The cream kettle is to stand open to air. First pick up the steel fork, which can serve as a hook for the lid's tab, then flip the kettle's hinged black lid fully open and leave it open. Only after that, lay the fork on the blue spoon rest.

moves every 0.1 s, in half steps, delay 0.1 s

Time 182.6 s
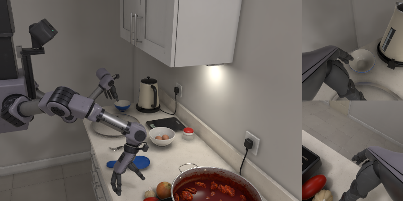C523 R487685471534594490416525452096t515488623i526605624m505606625r484606622l460602603e423597480 L449671670540591493523483404096t515512623i526395624m505394625r484394622l460398603e385678618

hold
R500496500 L500496500
R500488500e500488500 L500488500e500488500
R500476500e500474500 L500476500e500474500
R500462500e500462500 L500462500e500462500
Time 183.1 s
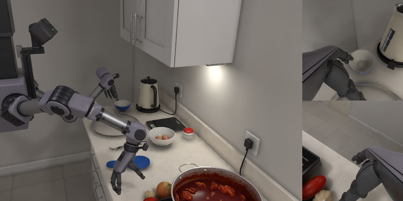C523 R486683471534594490416525452096t515488623i526605624m505606625r484606622l460602603e423596480 L449669670540591493523483404096t515512623i526395624m505394625r484394622l460398603e386677618

R500454500e499458498 L500454500e503456501
R500448500e497456499 L500448500e504454502
R500452500e498456501 L500452500e504456502
R502460499e500460500 L500460500e500460500
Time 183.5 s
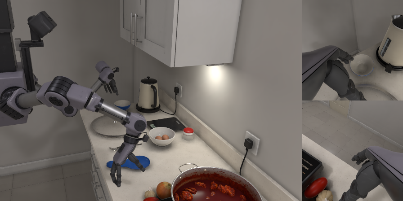C523 R486672471534594490416525452096t515488623i526605624m505606625r484606622l460602603e422587480 L449658670540591493523483404096t515512623i526395624m505394625r484394622l460398603e386668618

R500464500e503462501 L500464500e497462499
R500462500e501460502 L500462500e500460500
R500460500e500460500 L500460500e500460500
R500460500e500460500 L500460500e500460500
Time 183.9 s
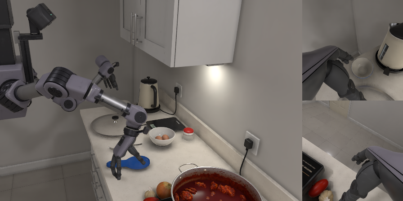C523 R487664471534594490416525452096t515488623i526605624m505606625r484606622l460602603e423578480 L449650670540591493523483404096t515512623i526395624m505394625r484394622l460398603e386659618

R500460500e500458500 L500458500e500458500
R500460500e500458500 L500460500e500458500
R500458500e500458500 L500460500e500458500
R500458500e500458500 L500458500e500458500
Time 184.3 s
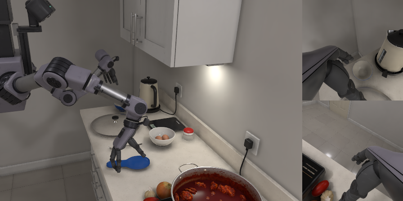C523 R487655471534594490416525452096t515488623i526605624m505606625r484606622l460602603e423569480 L449641670540591493523483404096t515512623i526395624m505394625r484394622l460398603e386650618

R500460500e500460500 L500460500e500460500
R500460500e500460500 L500460500e500460500
R500466500e500462500 L500466500e497464499
R500476500e504468502 L500476500e495470499
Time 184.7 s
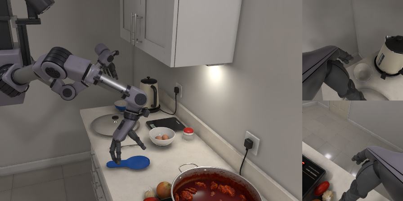C523 R487646471534594490416525452096t515488623i526605624m505606625r484606622l460602603e423560480 L449632670540591493523483404096t515512623i526395624m505394625r484394622l460398603e386641618

R500490500 L500488500
hold
L500500500
hold
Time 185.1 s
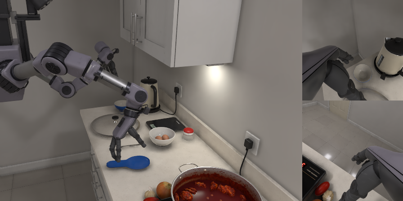C523 R487644471534594490416525452096t515488623i526605624m505606625r484606622l460602603e423556480 L449630670540591493523483404096t515512623i526395624m505394625r484394622l460398603e385637618

R500498500
hold
B501503492
B502509477
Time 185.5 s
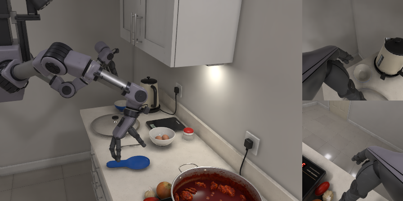C523 R486644471534594490416525452096t515488623i526605624m505606625r484606622l460602603e423556480 L449630670540591493523483404096t515512623i526395624m505394625r484394622l460398603e385637618

B503515459
B505520446
B506523439
B506523440
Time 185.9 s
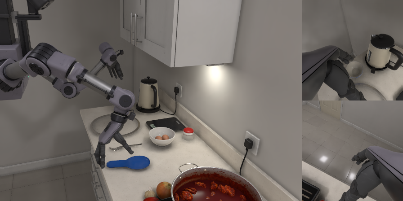C523 R469644456532594485410525465096t515488623i526605624m505606625r484606622l460602603e407556474 L462630658538591487508483402096t515512623i526395624m505394625r484394622l460398603e391637616

B505520447
B503514462
B502507480
hold
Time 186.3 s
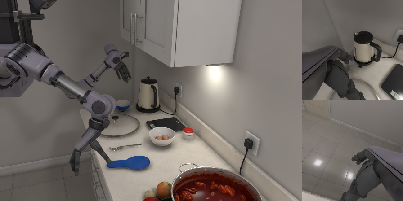C523 R453644446530594481406525476096t515488623i526605624m505606625r484606622l460602603e394556472 L471630647536592483496483402096t515512623i526395624m505394625r484394622l460398603e396637615

hold
hold
hold
hold
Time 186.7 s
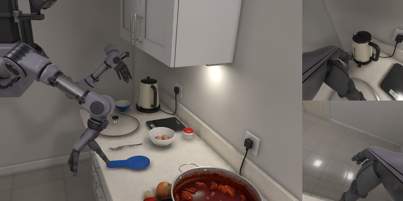C523 R453644446530594481406525476096t515488623i526605624m505606625r484606622l460602603e395556472 L471630647537591483497483402096t515512623i526395624m505394625r484394622l460398603e396637615

hold
Rm500498500
Rm500481499r501490501l500498501
Rm500456485r504458494l505476507
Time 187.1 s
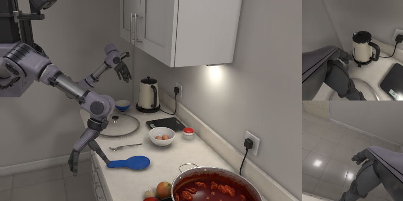C523 R453644446530594481406525476096t515488623i526605624m505605625r484606622l460602603e395556472 L471630647537591483497483402096t515512623i526395624m505394625r484394622l460398603e396637615

Ri500499500m500445462r505437467l511447495
Rm500458456r504448447l512439467
Rm500482468r501477457l507461453
Rr500496478l502489465
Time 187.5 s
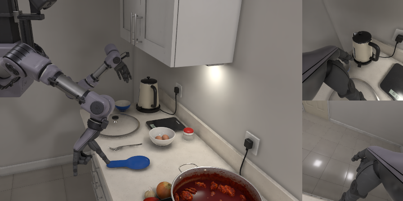C523 R453644446530594481406525476072t515488623i526604625m505544582r489540575l474537577e395556472 L471630647537591483497483402096t515512623i526395624m505394625r484394622l460398603e396637615

Rm500499494r500499493l499502485
Rm500499496r500500495l500501494
R500502500502500499500
R502506503505502497500m500500498r500501498
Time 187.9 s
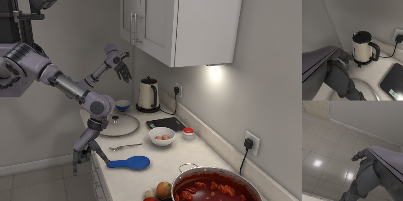C523 R453644446530594481406525476071t515488623i526604624m505543575r489540567l473538561e395556472 L471630647537591483496483402096t515512623i526395624m505394625r484394622l460398603e396637615

R503512510511504491500
R506518518519506484500
R510522524526508478500
R515524530534512471500
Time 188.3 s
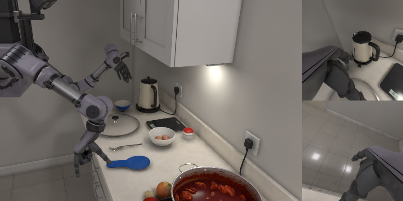C523 R455648450539592492409538485071t515488623i526604624m505543574r489540566l473538560e391558468 L471630647537591483496483402096t515512623i526395624m505394625r484394622l460398603e396637615

R522522538540516465500
R531516545547522457500
R538506545551528452500
R545494541555536447500
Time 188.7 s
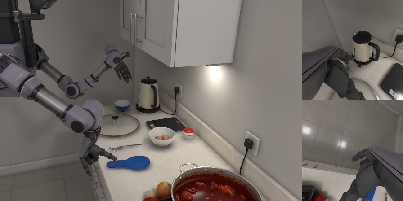C523 R463650460565575511424563516071t515488623i526604624m505543574r489540566l473538560e380563458 L471630647537591482496483402096t515512623i526395624m505394625r484394622l460398603e396637615

R551482535558544445500
R553470523561550446500
R550462506563558449500
R543462487565566453500
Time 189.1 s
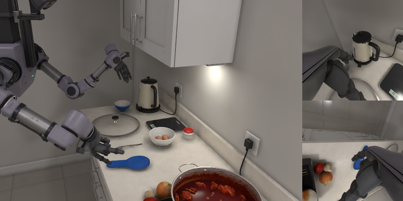C523 R473644465589544509460568561071t515488623i526604624m505543574r489540566l473538560e370573450 L471630647537591482496483402096t515512623i526395624m505394625r484394622l460398603e396637615

R534468471569574460500
R522484457570576469500
R511506452569576479500
R500532461567570491500
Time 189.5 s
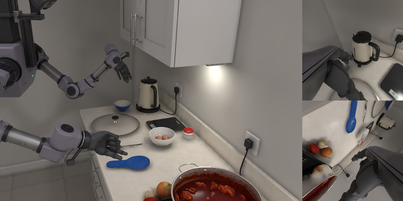C523 R480639455592525469525525594071t515488623i526604624m505543574r489540566l473538560e353600445 L471630647537591483496483402096t515512623i526395624m505394625r484394622l460398603e396637615

R493558481565564504500
R489578509560554516500
R488588546555536526500
R487584581551518533500
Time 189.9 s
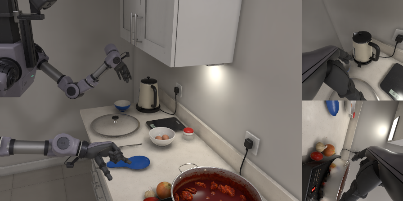C523 R477655455571552453560490580071t515488623i526604624m505543574r489540566l473538560e349626452 L471630647537591483497483402096t515512623i526395624m505394625r484394622l460398603e396637615

R487576616549502536500
R485558641544486537500
R480538657540474532500
R476518666535464528500
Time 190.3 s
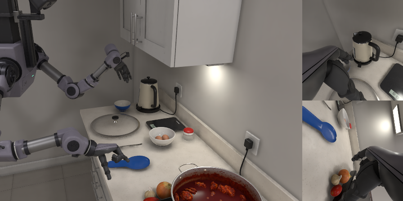C523 R474669481557579476559480578071t515488623i526604624m505543574r489540566l473538560e352641461 L471630647537591483497483402096t515512623i526395624m505394625r484394622l460398603e396637615

R472498659531460521500
R471482649528458516500
R468474632523458512500
R468472609517460506500
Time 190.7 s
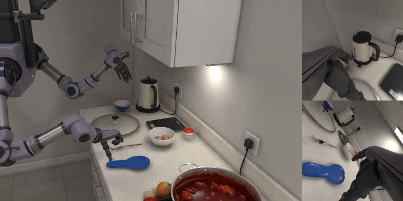C523 R467668517547588510538470588071t515488623i526604624m505543574r489540566l473538560e360653474 L471630647537591483497483402096t515512623i526395624m505394625r484394622l460398603e396637615

R470472587514466504500
R476476562510474501500
R485482541507482500500
R491490521503490501500
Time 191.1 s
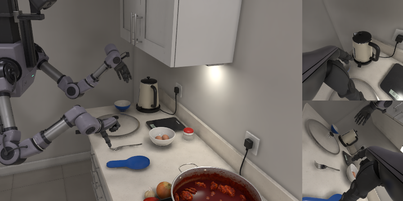C523 R461662535541587528517463591071t515488623i526604624m505543574r489540566l473538560e365658482 L471630647537591483497483402096t515512623i526395624m505394625r484394622l460398603e396637615

R497498506501496502500
hold
hold
hold
